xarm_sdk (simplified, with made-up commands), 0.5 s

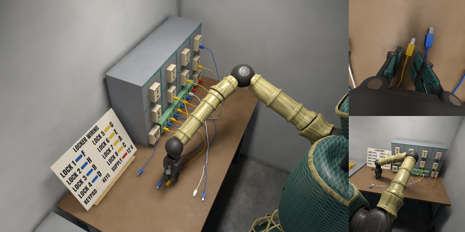R 708 149 24, 0 13 -99, 100 -6 0, 32. Base. Camera 295 818 1265, 36 -61 -71, -86 -51 0
arm.set_servo_cartesian([707.5, 149.0, 24.0, -179.8, -7.3, 86.4])
arm.set_gripper_position(243)
base.move(0.0, 0.0, 0.0)

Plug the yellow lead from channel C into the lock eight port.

arm.set_servo_cartesian([707.9, 148.7, 21.3, -179.8, -7.3, 86.4])
arm.set_gripper_position(0)
